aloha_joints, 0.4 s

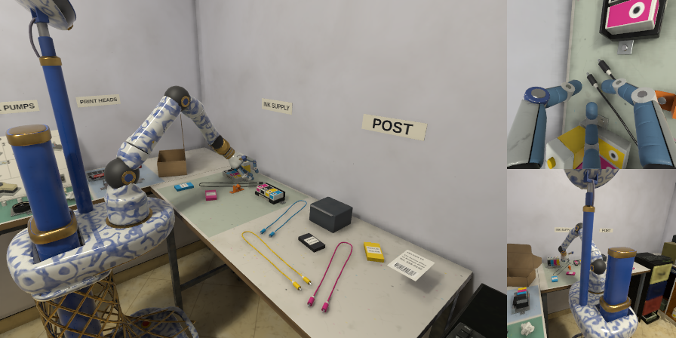R joints -9 41 13 100 93 -38 118, 672 62 61, 61 -34 -71, -62 36 -70, 32, tips 0 -24 147, 21 12 147, -21 12 147. Torso joints 522. Base. Camera -138 -1014 602, 56 74 -36, 80 -60 0
[-0.149, 0.717, 0.220, 1.742, 1.631, -0.661, 2.059, 0.23, 0.000, -0.024, 0.147, 0.021, 0.012, 0.147, -0.021, 0.012, 0.147, 0.522, 0.000, 0.000, 0.000]

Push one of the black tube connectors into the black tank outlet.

[-0.173, 0.775, 0.203, 1.713, 1.577, -0.660, 2.117, 0.23, 0.000, -0.024, 0.147, 0.021, 0.012, 0.147, -0.021, 0.013, 0.147, 0.522, 0.000, 0.000, 0.000]
